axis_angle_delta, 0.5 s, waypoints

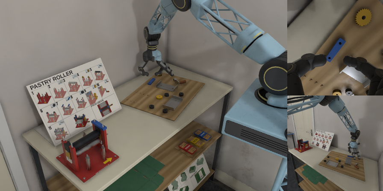R 823 -258 908, 0 0 -100, -74 -68 0, 36, tips 0 -31 158, 30 125 157, 0 28 160, -30 125 157. Camera -66 1014 1707, 51 -68 -52, -80 -60 -1

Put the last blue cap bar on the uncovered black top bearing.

position: -0.1 0.0 -3.6; rotation: 0.44 -0.47 -0.76 0.7; gripper: 3.6; thumb: 0.0 0.0 0.0; index: 0.0 0.0 0.0; middle: 0.0 0.0 0.0; ring: 0.0 0.0 0.0
